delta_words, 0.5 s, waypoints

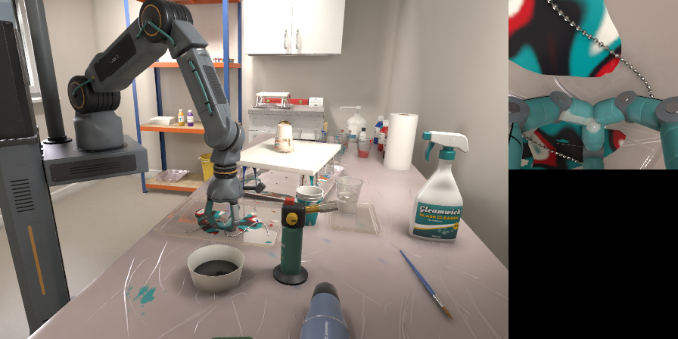R -71 400 770, 0 100 0, -44 0 -90, 0, tips 0 -8 132, 7 4 133, -7 4 133. Camera 401, 0 29 96, 100 -1 0

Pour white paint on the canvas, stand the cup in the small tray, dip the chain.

R up 1 tipaway 0 close 1t500505499i494497498m505497498
